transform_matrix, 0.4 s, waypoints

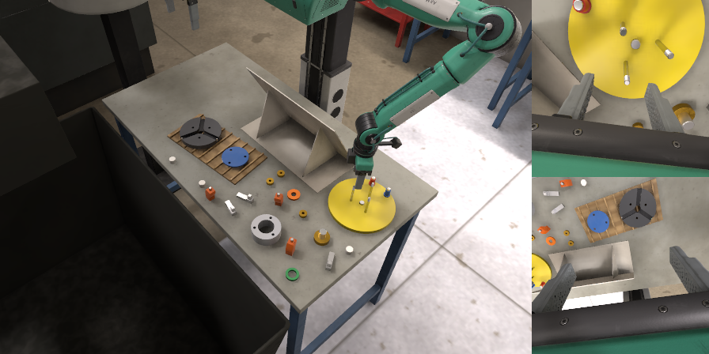R 501 5 1400, 0 0 -100, 0 -100 0, 110. L 258 514 984, -1 -1 -100, 70 71 -1, 60. Base. Camera 1043 1001 2023, -42 -50 -76, -76 65 -1
right matrix: 1.000 0.000 -0.002 0.501 0.000 -1.000 -0.002 0.005 -0.002 0.002 -1.000 1.400; gripper: 0.110
left matrix: -0.715 0.699 -0.007 0.258 0.699 0.715 -0.008 0.514 0.000 -0.010 -1.000 0.984; gripper: 0.060
base: 0.000 0.000 0.000

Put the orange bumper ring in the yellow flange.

left matrix: -0.344 0.939 -0.008 0.315 0.939 0.344 0.000 0.509 0.002 -0.007 -1.000 0.980
